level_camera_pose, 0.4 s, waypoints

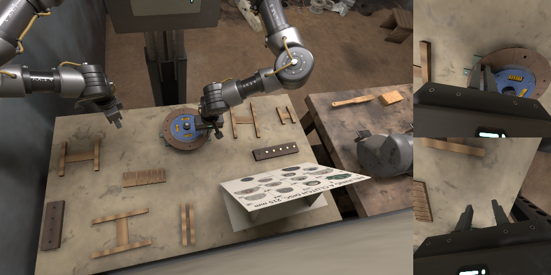R -292 766 449, 0 100 0, -54 0 84, 43. L 76 822 439, 0 100 0, -98 0 -19, 9. Base. Camera 878, 8 89 45, 100 -9 0
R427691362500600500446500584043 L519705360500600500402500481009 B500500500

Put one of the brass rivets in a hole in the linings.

L519706360500600500402500481024
